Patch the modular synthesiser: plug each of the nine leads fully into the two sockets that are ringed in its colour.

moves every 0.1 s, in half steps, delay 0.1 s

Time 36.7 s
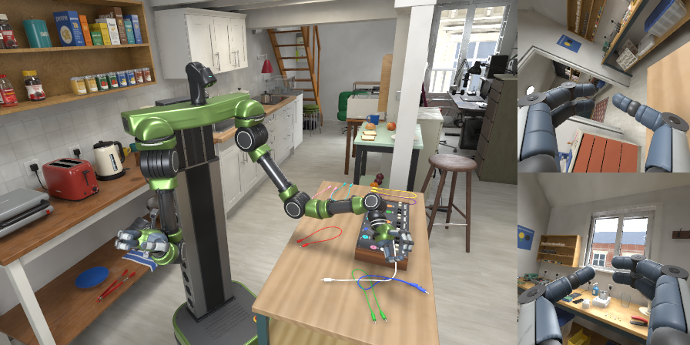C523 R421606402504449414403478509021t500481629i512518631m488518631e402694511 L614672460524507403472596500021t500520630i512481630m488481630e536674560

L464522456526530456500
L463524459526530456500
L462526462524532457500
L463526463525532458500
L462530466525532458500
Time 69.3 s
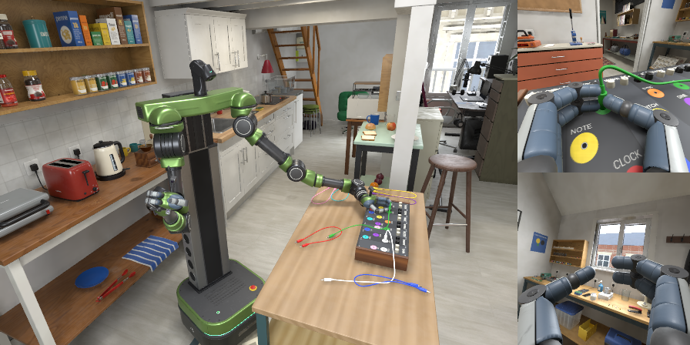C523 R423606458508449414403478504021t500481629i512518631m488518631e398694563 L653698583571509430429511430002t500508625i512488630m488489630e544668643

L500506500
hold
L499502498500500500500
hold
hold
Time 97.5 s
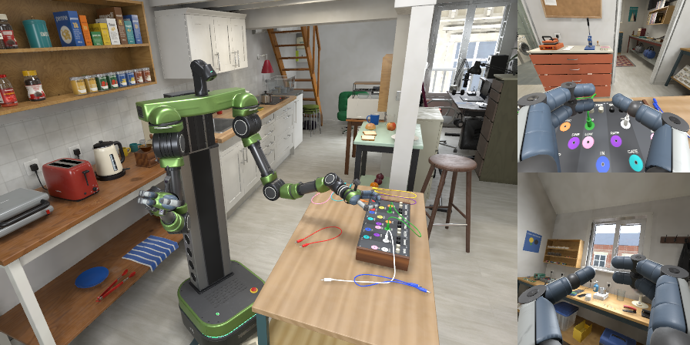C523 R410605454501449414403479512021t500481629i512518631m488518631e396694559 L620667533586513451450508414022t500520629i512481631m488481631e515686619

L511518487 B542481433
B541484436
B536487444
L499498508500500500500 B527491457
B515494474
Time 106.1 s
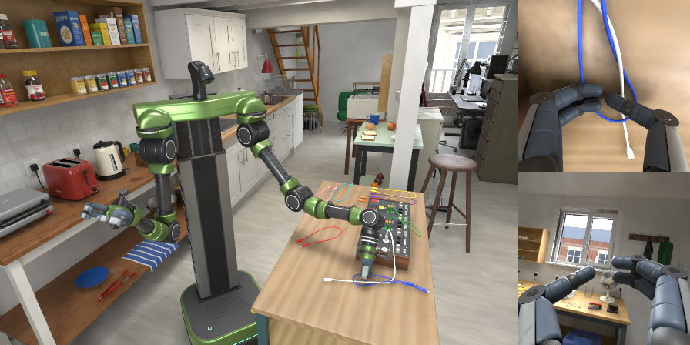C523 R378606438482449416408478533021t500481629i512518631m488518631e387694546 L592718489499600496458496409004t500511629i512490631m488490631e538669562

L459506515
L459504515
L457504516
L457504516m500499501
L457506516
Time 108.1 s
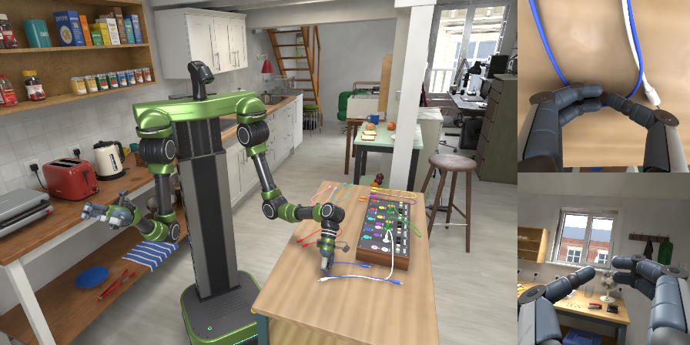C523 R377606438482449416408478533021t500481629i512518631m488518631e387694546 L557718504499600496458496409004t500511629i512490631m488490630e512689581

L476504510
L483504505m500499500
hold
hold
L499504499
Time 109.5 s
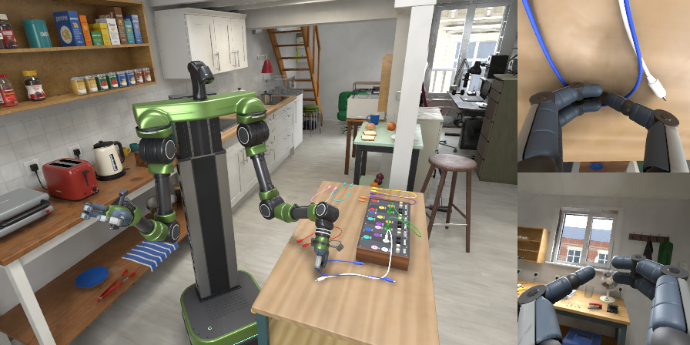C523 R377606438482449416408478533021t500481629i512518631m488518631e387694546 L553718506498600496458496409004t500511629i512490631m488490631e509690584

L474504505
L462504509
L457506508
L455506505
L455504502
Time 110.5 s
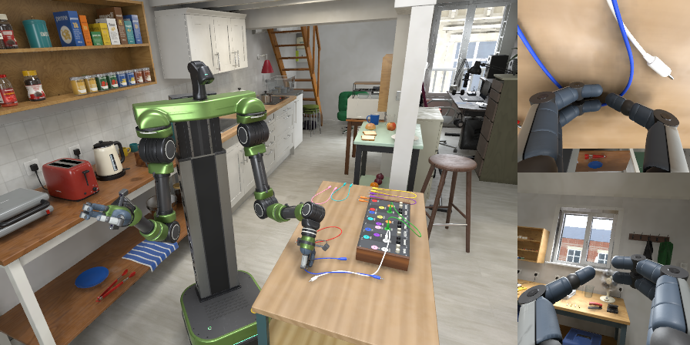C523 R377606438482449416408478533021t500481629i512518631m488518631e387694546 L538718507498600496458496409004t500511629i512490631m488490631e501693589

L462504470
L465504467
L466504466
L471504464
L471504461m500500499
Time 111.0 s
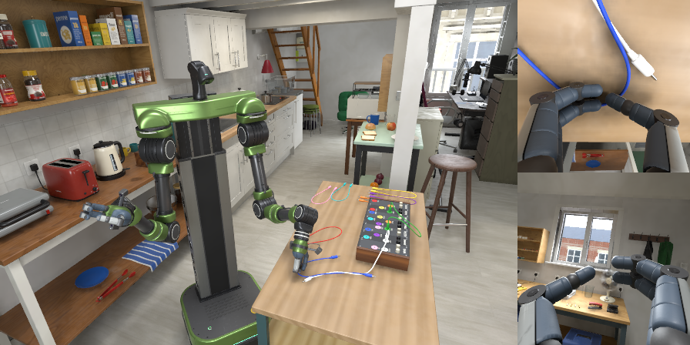C523 R377606438482449416408478533021t500481629i512518631m488518631e387694546 L530718501498600496458496409004t500511629i512490631m488490631e500693587

L472504460
L476504459
L479504456
L484504455
L484504455m500500501
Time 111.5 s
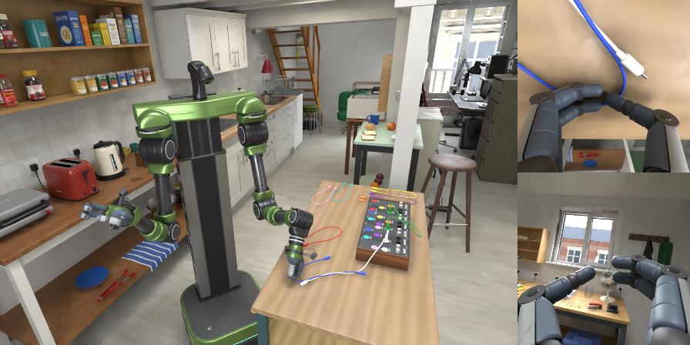C523 R377606438482449416408478533021t500481629i512518631m488518631e387694546 L525718493498600496458496409004t500511629i512490631m488490630e501691582

L488504453
L492504452
L495504452
L499502450
L502504451
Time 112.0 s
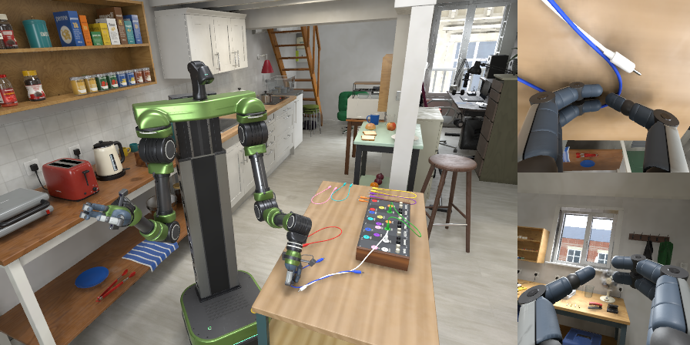C523 R377606438482449416408478533021t500481629i512518631m488518631e387694546 L523718484498600496458496409004t500511629i512490631m488490631e502689575

L503504449
L508504451
L510504451t500501501
L515504452
L516504454
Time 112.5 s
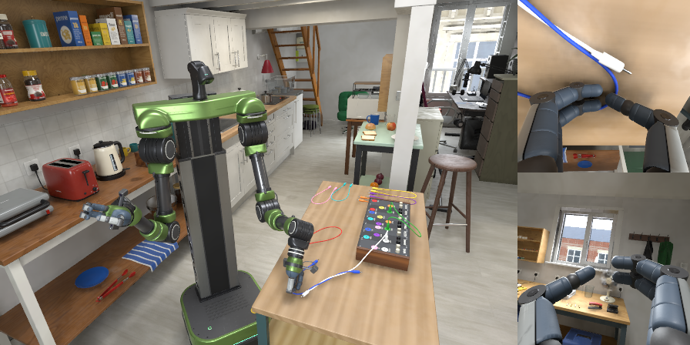C523 R377606438482449416408478533021t500481629i512518631m488518631e387694546 L524718474498600496458496409004t500511629i512490631m488490631e504686567

L520504455
L525504456
L527504459
L530504459
L533504462
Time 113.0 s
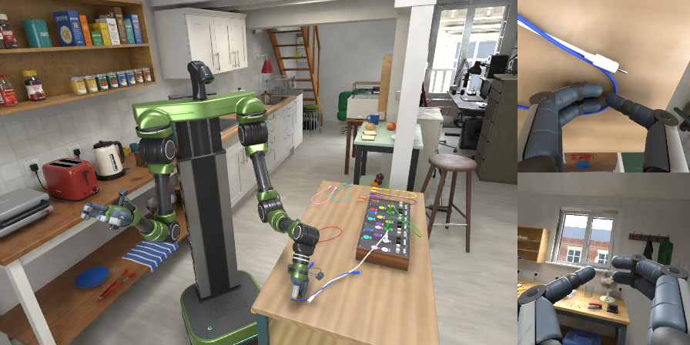C523 R377606438482449416408478533021t500481629i512518631m488518631e387694546 L528718466498600496458496409004t500511630i512490631m488490631e508681560

L536504462
L534504464
L533504465
L530504468
L523504478
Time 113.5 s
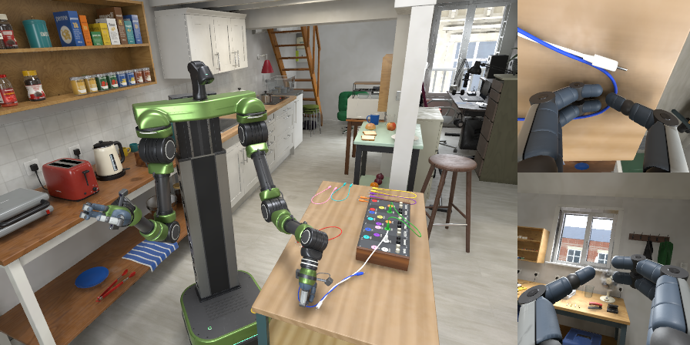C523 R377606438482449416408478533021t500481629i512518631m488518631e387694546 L534718459498600496458496409004t500511630i512490631m488490631e512676553

hold
Lt500501500
hold
hold
hold
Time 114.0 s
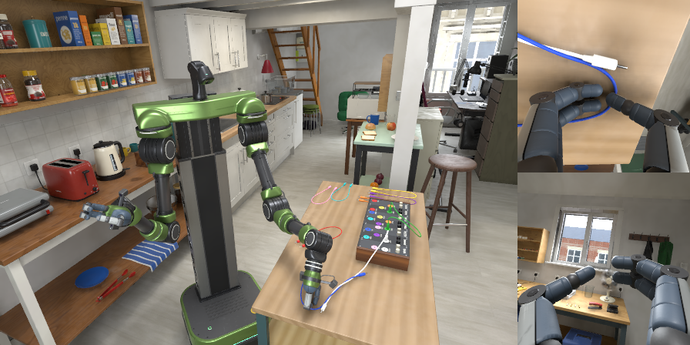C523 R377606438482449416408478533021t500481629i512518631m488518631e387694546 L536718457498600496458496409005t500512630i512490631m488490631e513675552

Lt500503500i500498500m500497500
Lt500510500i500492500m500491500
Lt500511500
Lt500509500
Lt500506500m500498500
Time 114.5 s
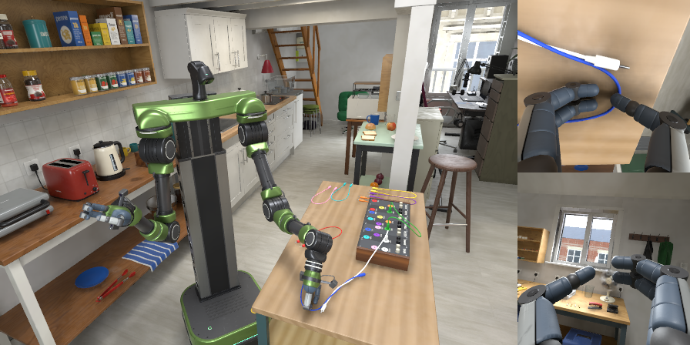C523 R377606438482449416408478533021t500481629i512518631m488518631e387694546 L536718457498600496458496409021t500521629i512483631m488483631e513675552

Lt500503500
L501504496t500501500
L501492496t500499500
L501478496t500498500
L501462496t500497500
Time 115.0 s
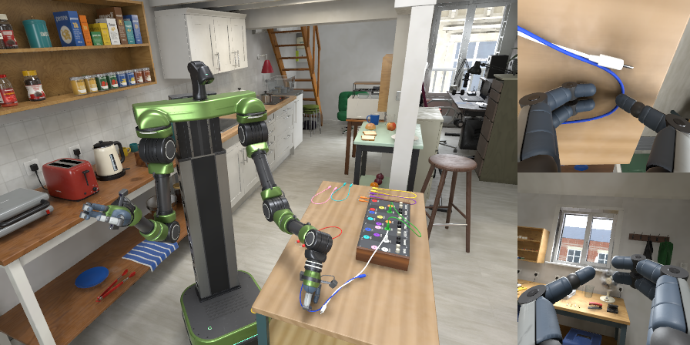C523 R377606438482449416408478533021t500481629i512518631m488518631e387694546 L536717457498600496458496409025t500523629i512482631m488482631e513675552

L503454497t500497500
L503462497
hold
Lt500499500
hold
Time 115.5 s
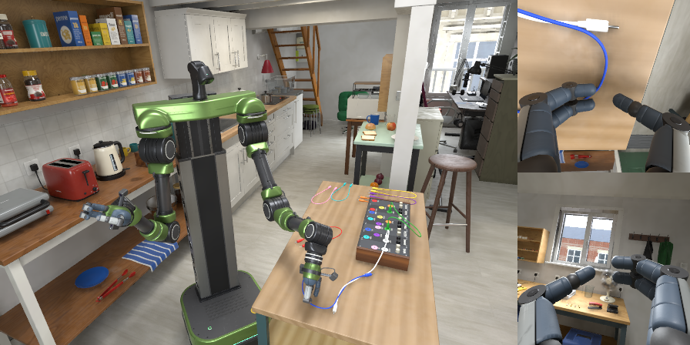C523 R377606438482449416408478533021t500481629i512518631m488518631e387694546 L536710457498600496458496409021t500520629i512482631m488482631e513674551

hold
hold
B497506498
B490517493
B481531487
B475542482
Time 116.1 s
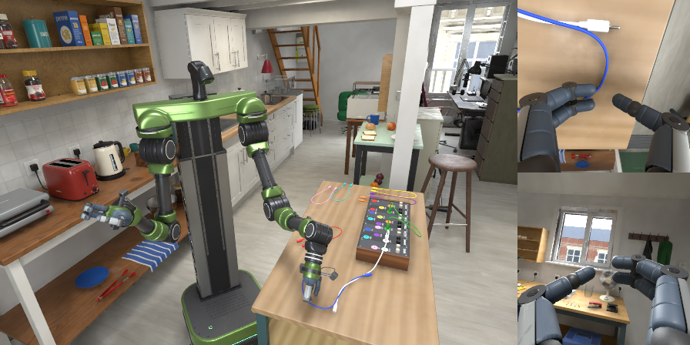C523 R377607441480450416409478534021t500481629i512518631m488518631e390694553 L536710459499600497457496410021t500520629i512482631m488482631e516674555

B472548480
B472547480
B476541483
B483530487
B492517493
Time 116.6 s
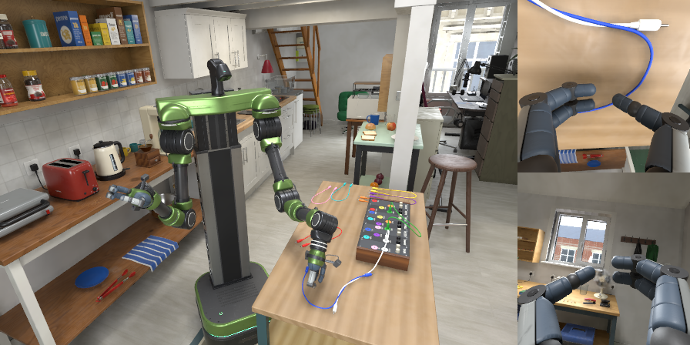C523 R385605470475449418411478541021t500481629i512518631m488518631e401694577 L544710476497600496451495413021t500520629i512482631m488482631e528674571

L491502492
hold
hold
hold
hold
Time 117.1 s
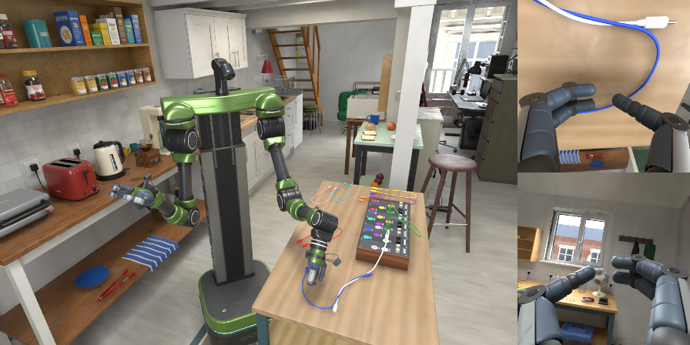C523 R383606470474450418412478541021t500481629i512518631m488518631e402694578 L543710476498600496450496413021t500520629i512482631m488482631e528674572

hold
hold
hold
hold
hold
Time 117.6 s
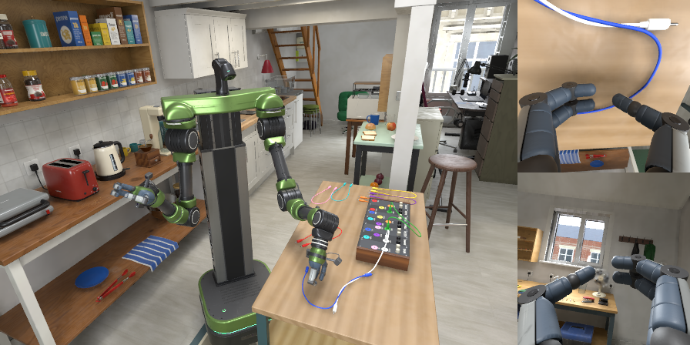C523 R384606471474449418412478541021t500481629i512518631m488518631e402694578 L544710476498600496450496413021t500520629i512482631m488482631e528674572

hold
R523518501 L511482515496500489500
R547536506 L522460530491502477500
R579556512 L535438546485502466500
R598566518 L542426555481504457500
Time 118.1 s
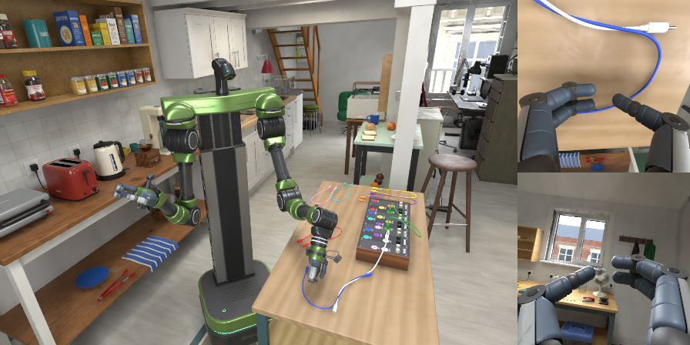C523 R389609472474449418412478541021t500481629i512518631m488518631e405695584 L546706479505600493450497414021t500520629i512482631m488482631e527677576

R611574521503500500500 L547420562481502455500
R615578522507500498500 L549418563481502452500
R609574520516500493500 L547418562481502452500
R601566518526500488500 L547418562481504452500
R595560518534500485500 L547418562482504453500
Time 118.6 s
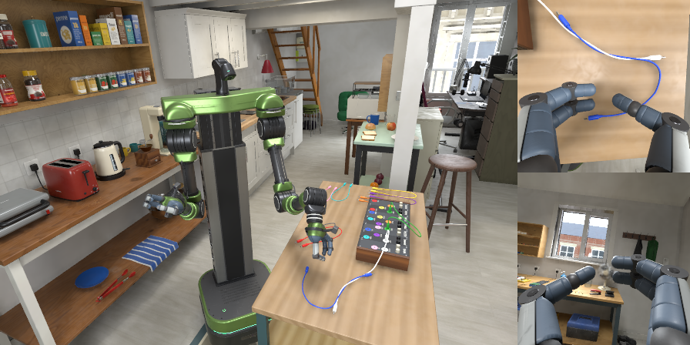C523 R411623477473454415411478541021t500481629i512518631m488518631e406694600 L556689492535591479447500415021t500520629i512482631m488482631e524685587

R593560517540502481500 L549418563482502453500
R595560518543504481500 L549418563481502455500
R597562520544504480500 L549418563479502453500
R597562520545504478500 L550420561481502452500
R598564521546504477500 L550420561481502452500
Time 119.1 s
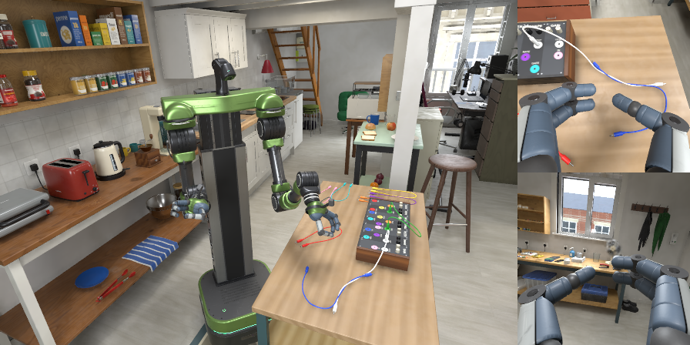C523 R431635481468483407409479536021t500481629i512518631m488518631e404695597 L567671505561571466446505416021t500520629i512482631m488482631e521689598

R599564519548504478500 L550420561481502452500
R601564518548504478500 L550420561481502452500
R601564518548504478500 L550420561481504452500
R601564518547504479500 L550420561479502453500
R602564519547502479500 L550420561479502453500
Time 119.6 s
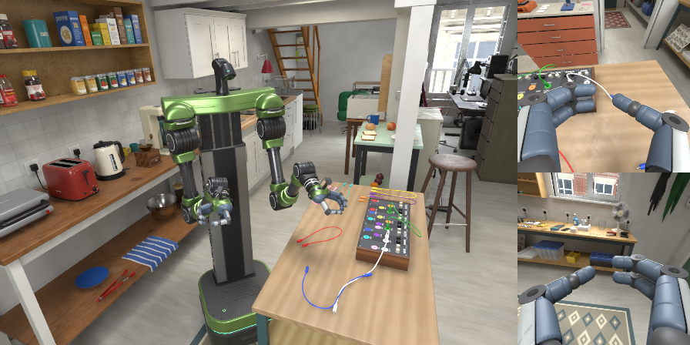C523 R451648485465518408407482532021t500481629i512518631m488518631e413695585 L578653517579542456447511416021t500520629i512482631m488482631e520693609

R603564518547502479500 L550420561478502452500
R602564516546502477500 L550420561479502451500
R602564516546502477500 L550420561479502451500
R602564516548502478500 L551420560481502452500
R602564516547502479500 L553420561479502453500
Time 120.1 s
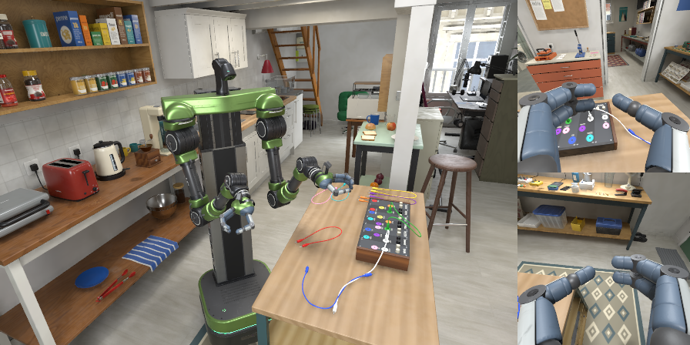C523 R472661489469551420405487529021t500481629i512518631m488518631e427691575 L589636530587507451450516415021t500520629i512482631m488482631e517694619

R602564513547502479500 L553420561479502453500
R602564513547502479500 L553420561478502452500
R602564513546502477500 L553420561479502451500
R600564515546502477500 L554420560479502451500
R600566515546504477500 L551422557481502455500
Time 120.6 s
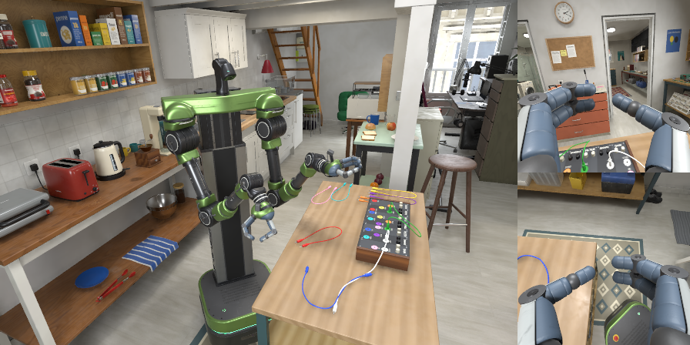C523 R494675493477578442404492527021t500481629i512518631m488518631e438686567 L600618543582472450454519413021t500520629i512482631m488482631e518694622

R600566515547504479500 L546430550483502459500
R600566515547502479500 L531450535488502471500
R602566513546502477500 L516474519
R600566512546502477500
R599566514546502477500
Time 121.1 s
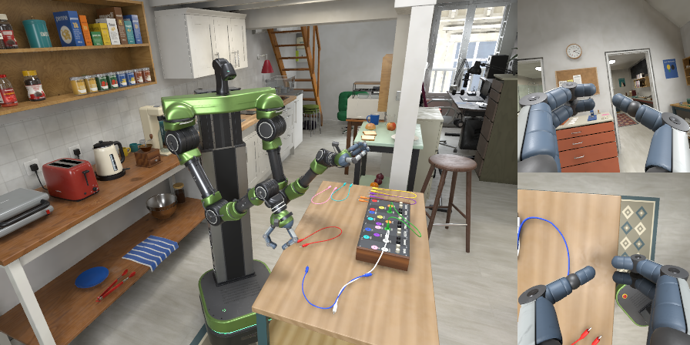C523 R515688497488595470404497527021t500481629i512518631m488518631e446681561 L607606552573450453457521412021t500520629i512482631m488482631e523694621

R599568514546502477500
R597570512545502478500
R590572512542504478500
R576574510538504480500
R553574506530502484500
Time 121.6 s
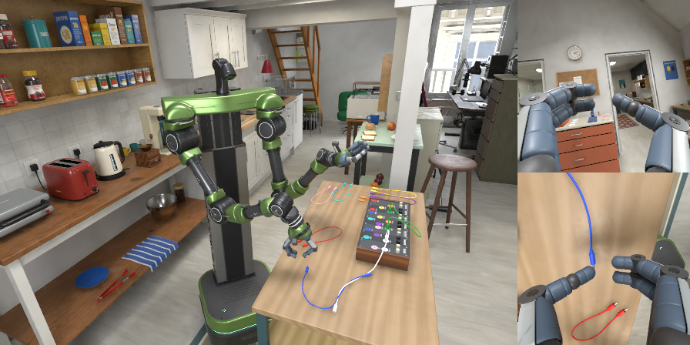C523 R535701501502600501404502529021t500481629i512518631m488518631e453674554 L607606552573450453457521412021t500520629i512482631m488482631e523694621

R530570502
R513550498508500494500
hold
hold
R500506497
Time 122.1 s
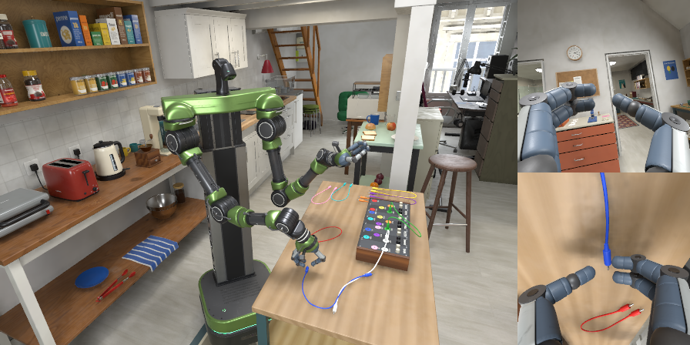C523 R540712503508599512405504530021t500481629i512518631m488518631e453673553 L607606552573450453457521412021t500520629i512482631m488482631e523694621

hold
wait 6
R501502498 L498500493
hold
hold
L497502495
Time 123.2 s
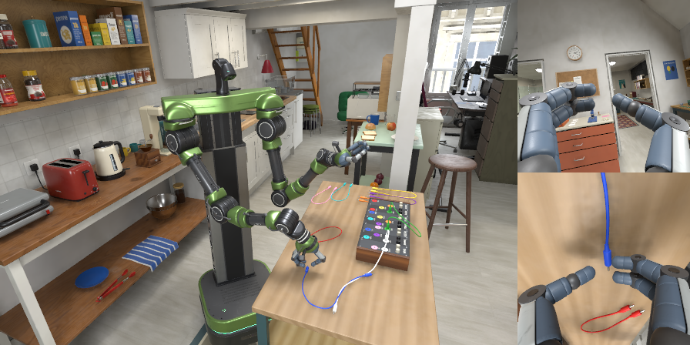C523 R541712503508599512405504530021t500481629i512518631m488518631e453673553 L607606552573450453457521412021t500520629i512482631m488482631e523694621

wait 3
R498506496
R495508493
R492512493
R491514492
R492516493
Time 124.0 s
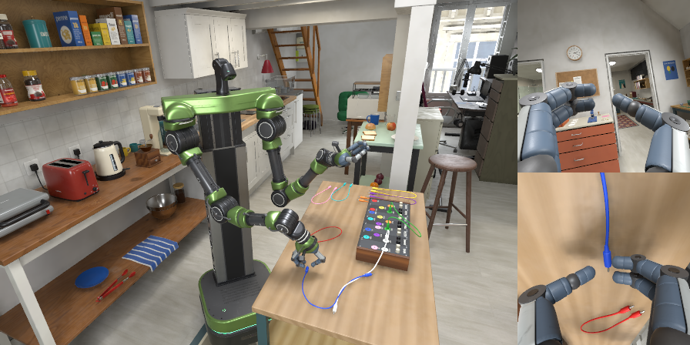C523 R540712502508599512405504530021t500481629i512518631m488518631e453674553 L607606552573450453457521412021t500520629i512482631m488482631e523694621

R494516495
R495518496
R497518497
R500518497
R500518497
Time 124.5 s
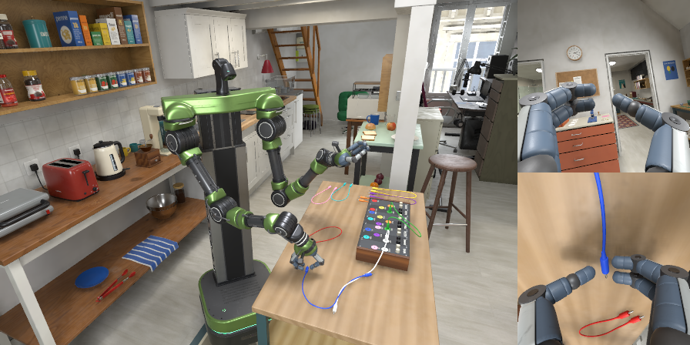C523 R539715502508599512405504530021t500481629i512518631m488518631e452674553 L607606552573450453457521412021t500520629i512482631m488482631e523694621

R500520497
R500520497
R500518497
R500518497
R498518499
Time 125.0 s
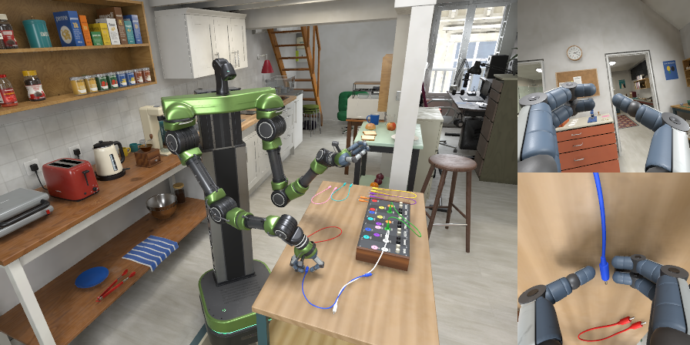C523 R539718502508599512405504530021t500481629i512518630m488518631e452674553 L607606552573450453457521412021t500520629i512482631m488482631e523694621

R500502497
R500502497
Ri500501502
hold
hold
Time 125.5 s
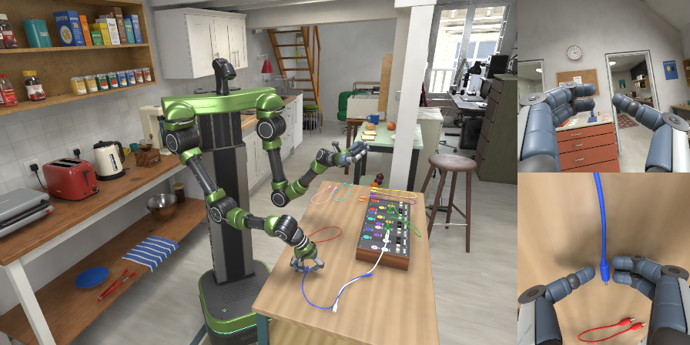C523 R539718502508599512405504530021t500480629i512518630m488518631e452674553 L607606551573450453457521412021t500520629i512482631m488482631e523694621

hold
R498506499
R498508499
R498510499
Ri500502502
L498502496
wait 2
Rt500505500i500496501m500495500
hold
Rt500505500i500496501m500495500
Rt500505500i500496501m500495500
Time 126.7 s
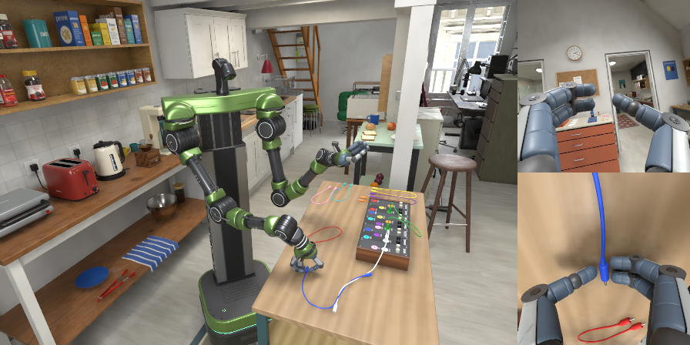C523 R539718502508599512405504530013t500485629i512515630m488515631e452675554 L607606552573450453457521412021t500520629i512482631m488482631e523694621

Rt500505500i500496501m500495500
Rt500505500i500496501m500495500
Rt500501500i500500501m500499500
Rt500509494i500494497m500493495
Rt500517486i500488492m500486490
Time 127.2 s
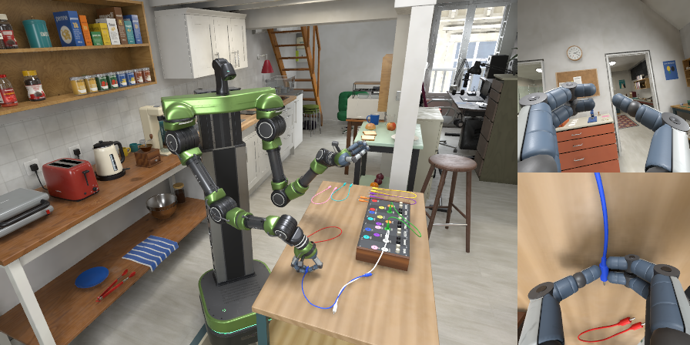C523 R539718502508599512405504530006t500488630i512512630m488511632e452675554 L607606552573450453457521412021t500520629i512482631m488482631e523694621

Rt500521481i500483489m500481487
R500502497t500519484m500482488
R500496497
R500484497
R500472497
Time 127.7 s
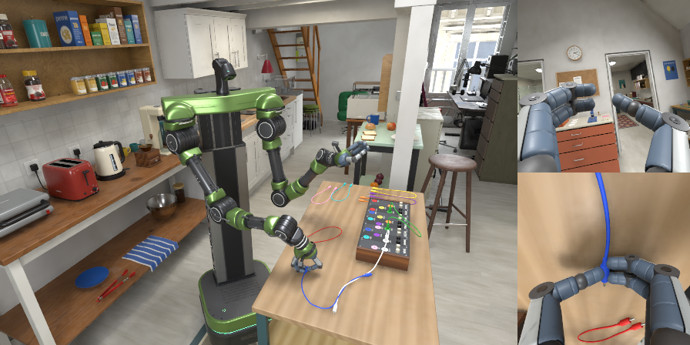C523 R539718502508599512405504530002t500492625i512511629m488511630e452675553 L607606551573450453457521412021t500520629i512482631m488482631e523694621

R500464497
R500462497
R500464497
R501468496
R500476497
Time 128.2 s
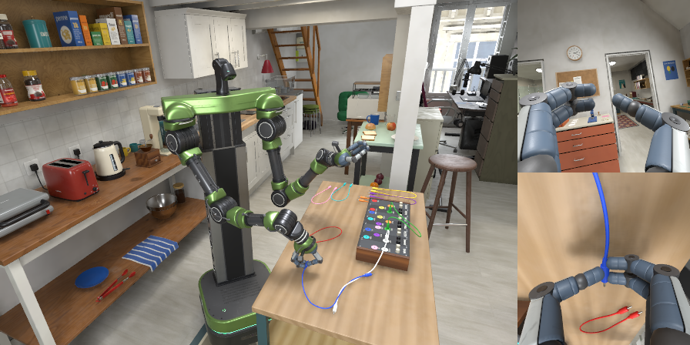C523 R539710502508599512405504530002t500492625i512511630m488511630e452674553 L607606552573450453457521412021t500520629i512482631m488482631e523694621

hold
hold
R500502497
hold
hold
hold
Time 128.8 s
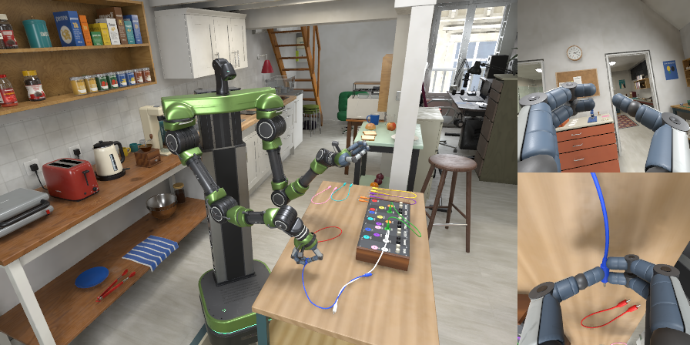C523 R539708502508599512405504530002t500492625i512511630m488511630e453673552 L607606552573450453457521412021t500520629i512482631m488482631e523694621

hold
hold
hold
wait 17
R501476496
R504446493
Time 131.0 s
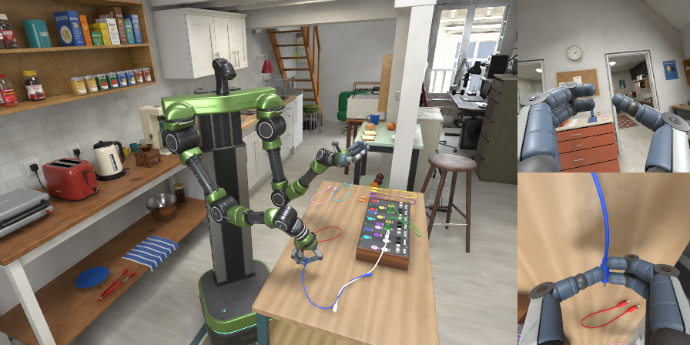C523 R539708502508599512405504530002t500492625i512511630m488511630e453673552 L607606552573450453457521412021t500520629i512482631m488482631e523694621

R511414481
R519396469
R525390458494496500500
R528392453483490501500
R529394451472484502500
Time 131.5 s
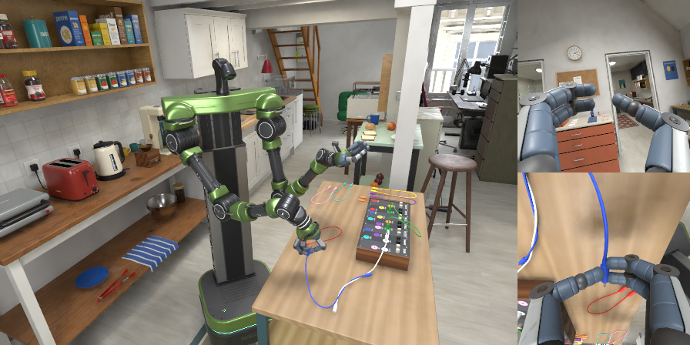C523 R542689497508599510404505529002t500492625i512511630m488511630e460665546 L607606552573450453457521412021t500520629i512482631m488482631e523694621

R530392452465482501500
R529390454459480502500
R526386457457478500500
R523384461456478502500
R516382466456478502500
